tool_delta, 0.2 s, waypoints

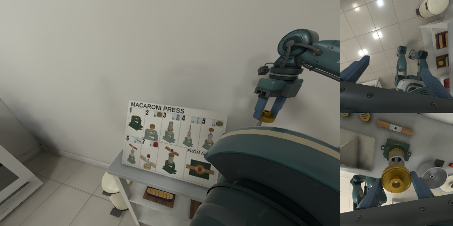R 332 211 331, 0 100 -7, 98 1 22, 59. L -394 75 -68, 0 100 0, 71 0 71, 110. Base. Head -45 32. Camera 490, 0 53 85, 100 0 0

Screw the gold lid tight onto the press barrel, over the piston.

R503502507499501500490 L500500500 B500500500
